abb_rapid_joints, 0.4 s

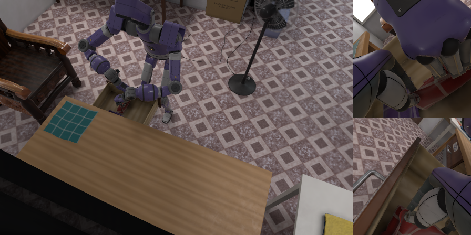R joints 74 49 -78 119 65 -48 -28, 364 -47 751, 9 0 -100, 0 100 0, 0, tips 15 39 124, 16 54 125, 6 45 65, -10 42 58. L joints 71 23 -63 95 63 -62 -35, 454 -47 751, 10 1 -100, -1 100 1, 0, tips 15 -40 124, 17 -55 125, 7 -44 65, -10 -42 57. Torso joints 387. Base. Camera 1194 678 2184, -48 -19 -86, -39 92 1
T_ROB_R: MoveAbsJ [74.5,49.1,-78.0,119.4,65.2,-48.1,-27.8], vmax, fine, tool0;
T_ROB_R: g_MoveTo 0.0;
T_ROB_R: Set_thumb [15.4,39.1,123.9];
T_ROB_R: Set_index [16.4,54.3,125.0];
T_ROB_R: Set_middle [6.5,44.8,65.1];
T_ROB_R: Set_ring [-10.0,42.1,57.8];
T_ROB_L: MoveAbsJ [71.5,23.4,-63.0,95.5,62.6,-62.1,-35.5], vmax, fine, tool0;
T_ROB_L: g_MoveTo 0.0;
T_ROB_L: Set_thumb [15.2,-39.5,123.5];
T_ROB_L: Set_index [16.7,-55.0,125.1];
T_ROB_L: Set_middle [6.7,-44.1,64.8];
T_ROB_L: Set_ring [-9.9,-41.9,57.4];
Set_torso [386.7];
Set_base [0.0,0.0,0.0];

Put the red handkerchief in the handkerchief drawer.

T_ROB_R: MoveAbsJ [72.8,43.3,-79.0,115.4,60.5,-47.9,-25.5], vmax, fine, tool0;
T_ROB_R: Set_thumb [15.3,45.0,122.0];
T_ROB_R: Set_index [17.3,48.2,123.1];
T_ROB_R: Set_middle [6.4,44.8,64.4];
T_ROB_R: Set_ring [-10.0,42.1,57.9];
T_ROB_L: MoveAbsJ [69.4,26.7,-62.3,94.1,65.3,-60.0,-40.6], vmax, fine, tool0;
T_ROB_L: Set_thumb [15.4,-43.5,122.3];
T_ROB_L: Set_index [16.6,-51.6,123.6];
T_ROB_L: Set_middle [6.6,-44.1,65.0];
T_ROB_L: Set_ring [-9.9,-41.9,57.5];
Set_base [0.1,0.0,0.0];
